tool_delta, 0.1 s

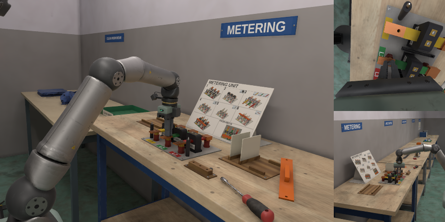R 20 319 1067, 0 100 0, 56 0 83, 9. Base. Camera 385, 1 21 98, 100 -4 0

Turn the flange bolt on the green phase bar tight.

R500500500501501554491 B500500500
